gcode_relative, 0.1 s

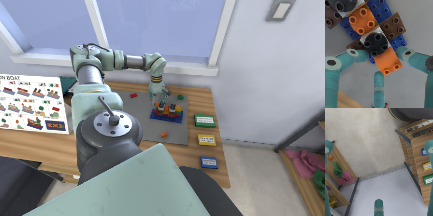R 426 -153 382, 0 0 -100, 0 100 0, 142, tips 0 -82 147, 71 41 147, -71 41 147. L 316 560 83, -6 -5 -100, -69 -71 8, 45, tips 0 38 147, 23 -13 146, -23 -13 146. Base. Head 59 46. Camera 66 71 611, 35 60 -72, 86 -51 0

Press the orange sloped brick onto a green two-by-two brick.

T2 G91 G1 X0.0 Y0.0 Z0.0 A0.0 B0.0 C0.0 S44.2
